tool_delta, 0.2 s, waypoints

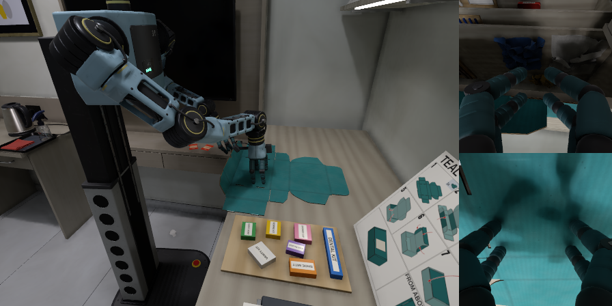R 107 520 819, 13 99 -3, 23 0 97, 80, tips 19 -48 131, 19 48 131, -19 48 131, -19 -48 131. L -10 526 1057, 47 86 -21, 25 10 96, 19, tips 19 18 131, 19 -17 131, -19 -18 131, -19 18 131. Base. Camera 1389, -1 46 89, 100 2 0

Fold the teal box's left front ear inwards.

R502499509502499500510t500499500i500509499m500500500r500500500 L480517513502503505501t500500500i500500500m500501500r500500500 B500500500
